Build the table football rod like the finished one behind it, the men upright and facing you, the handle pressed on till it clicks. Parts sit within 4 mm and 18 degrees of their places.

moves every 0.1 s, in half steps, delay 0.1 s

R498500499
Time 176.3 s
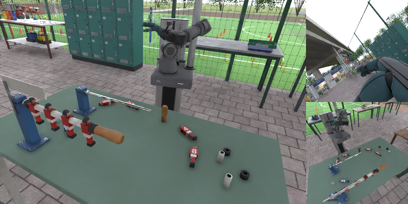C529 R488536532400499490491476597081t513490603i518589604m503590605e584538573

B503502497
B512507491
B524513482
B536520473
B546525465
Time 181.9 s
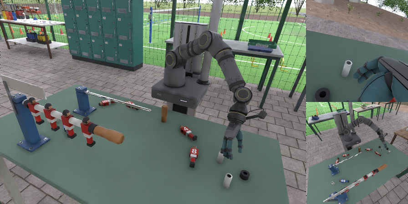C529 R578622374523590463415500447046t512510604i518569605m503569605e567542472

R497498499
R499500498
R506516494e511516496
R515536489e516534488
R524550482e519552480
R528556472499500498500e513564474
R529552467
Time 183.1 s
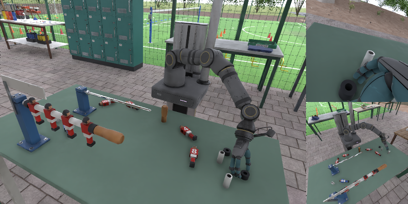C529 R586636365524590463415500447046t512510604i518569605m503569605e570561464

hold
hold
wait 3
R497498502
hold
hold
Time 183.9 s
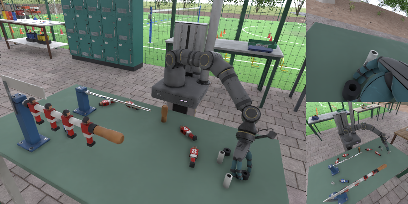C529 R587637364524590463415500447046t512510604i518569605m503569605e569562464

hold
Rt500504500i500497500m500498500
Rt500506500i500495500m500496500
Ri500495500m500496500
Rt500504500i500495500m500496500
Rt500503500i500495500m500496500
Rt500503500i500495500m500496500
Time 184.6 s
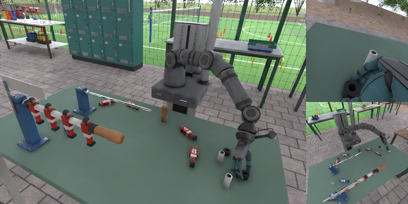C529 R586637364524590463415500447036t512516604i518564605m504565605e569562464

Rt500503500i500495500m500496500
Rt500503500i500495500m500496500
Rt500503500i500495500m500496500
Rt500499500i500501500m500496500
Ri500501500m500496500
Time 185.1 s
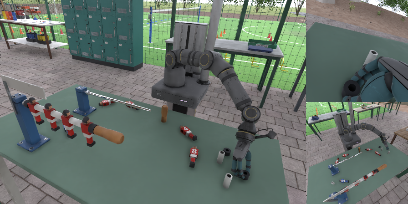C529 R586637364524590463415500447027t512518604i518558606m504558605e569562464

Rm500496500
Rt500501500i500499500m500501500
Rt501507499i500496499m500501500
Rt501509499i500494499m500500499
Rm500498499
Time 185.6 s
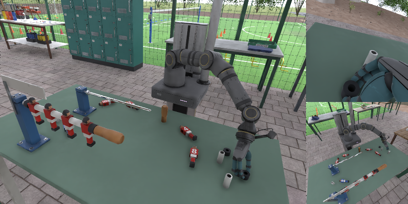C529 R586637364524590463415500447027t513518604i518558605m504557605e569562464

R496496500501500502500i500494499m500497499
R488480503506498510500t500508498i499493498
R474462508513496523500t500510498i499492498m500497499
R452440516521494536500t501511498
R429426525527492547500t501512498i500492498m500496500
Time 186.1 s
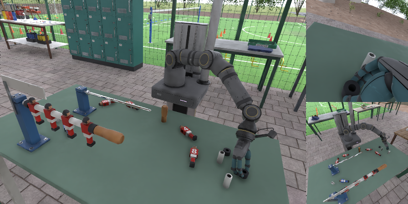C529 R585634365519592466416497446024t512519604i518557605m503556605e569561464

R410420536530490552500
R398422547532490555500t502513497i500490498m500496499
R393428559534492554500t502515496i499489497m500495498
R390436570536494555500t502516496e490436531
R387446581536494555500e493436536
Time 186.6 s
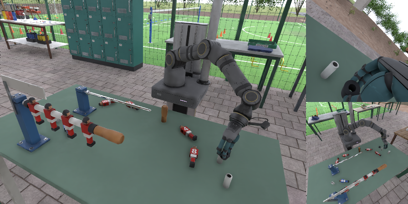C529 R566619373485598487424480438023t512520604i518556605m503555605e565549467

R386456591538494554500e493438541
R385466601537496552500e492442542
R387474604539496551500e493450541
R386480607539496551500
R386484607539496551500
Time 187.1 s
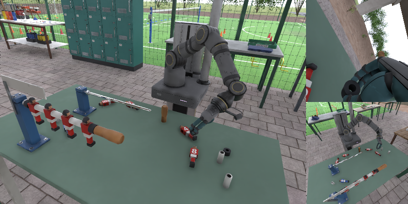C529 R541609394449585511437471428023t513520604i518556605m503555605e563535475

R389490603537496552500
R393498594536496551500
R403506579533496546500e508498507
R417514564528496537500
R436516546521496529500
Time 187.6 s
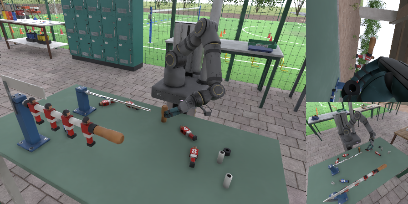C529 R517607415422556528450472418023t513520604i518556605m503555605e562530480

R453518531515496522500
R472512516508498514500
hold
hold
hold
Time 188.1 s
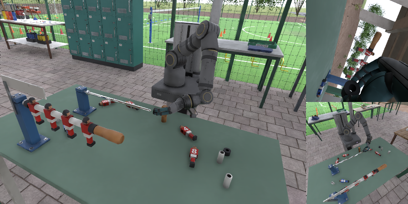C529 R508609422414539532457474414023t513520604i518556605m503555605e564532478

R497500499
R494500497
R490500494503500501500
R487500494
R487500494
R488500495
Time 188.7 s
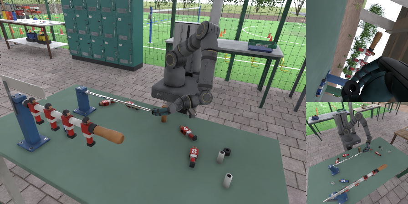C529 R507609422413539532457474414023t513520604i518556605m503555605e564533478

R489500497
R488500500
R486500504
R485500506t500516496
R485500506
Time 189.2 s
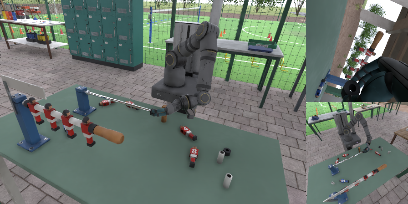C529 R505609421413538532457474414023t513520604i518556605m503555605e564533477

R485500506
R485500506501500502500
R483498507
R497500499500500500500
R504500495
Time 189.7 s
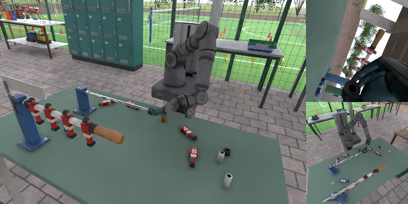C529 R502609423413538532457474414023t512520604i518556605m503555605e563533477

hold
hold
hold
hold
Rt503516496m501496499
R498498497500500500500
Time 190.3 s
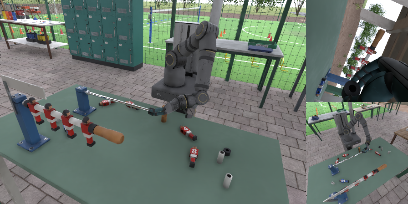C529 R503609422414538532456474414023t511520604i518556605m503555605e563533477

R497498495499502498500
hold
R495498496
R492498498
R488498500
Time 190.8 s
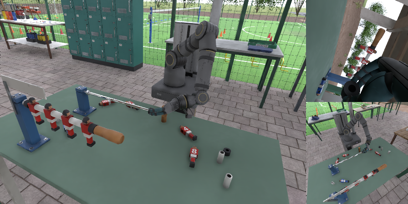C529 R503609422414539533455474414023t512519605i518555605m504554605e563533477

R486500504
R484500505
R481500504
R481500504
R481500504
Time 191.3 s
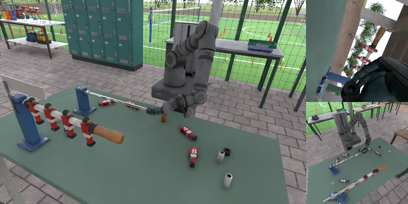C529 R501609423414539533455474414023t513519605i518555605m504554605e562532477

R481500504
R481498504
R481498504
hold
R491500501
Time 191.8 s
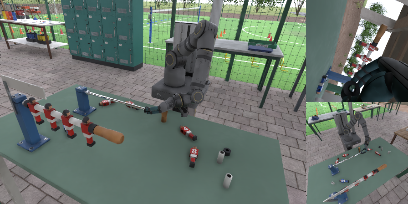C529 R498609425414539533455474414023t513518605i518555605m504554605e561532477

hold
hold
Rt501517496i500492498m500498499
R495500499t500508498i500496499m500499499
Rt500499500i499500500m500500501
R493500500i500501500m500501500
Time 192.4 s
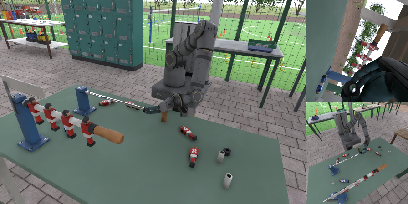C529 R497609425414539533455474414024t512518605i518555605m504554605e561532477

Rt500499500i500502500m500502500
R494500501t501499500i500503500m500503500
Rt501498500i500504500m500504500
R494498501t501493499i500510500m500511500
R494494501t500492499i500510500m500511500
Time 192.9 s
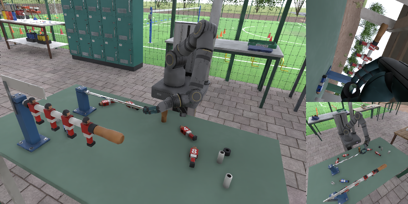C529 R496609425414539533455474414032t513514605i518559605m504558605e561531477

R485470506501492495500t500495500
R472446512504484491500t500500501
R434432510505472488500t500502500
R396438507506466487500
R363454507505466488500
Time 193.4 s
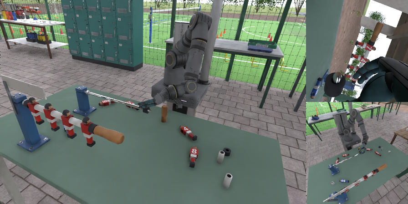C529 R490601426413543525464478409046t513510605i518568605m504568605e555524484

R349466515503472489500
R346474529499476491500
R347478542499480491500
R353482562498478489500
R363488579502478487500
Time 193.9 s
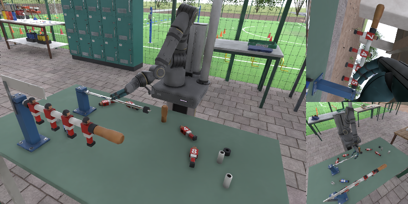C529 R458594431413549508480481404045t513510604i518568605m504568605e539516492

R384498599504474484500
R405506612508470482500
R432518627510466478500
R455528639516464475500
R475540646518462471500
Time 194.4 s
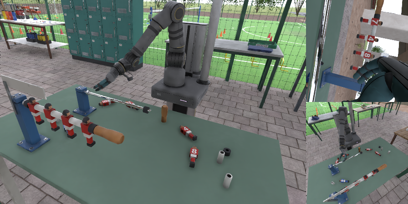C529 R436595453420560493498486401045t513510604i518568605m504568605e525513502

R491550648521458469500
R502562644520456467500
R512572636522456466500e417540460
R515574614519458468500
R512574585516462472500
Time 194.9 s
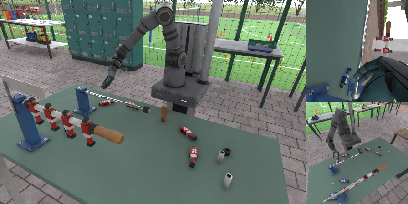C529 R436607483439577481526497404045t513510604i518568605m504568605e513516502

R508566553512468477500
R505558529509476483500
R503540512506484490500
hold
hold
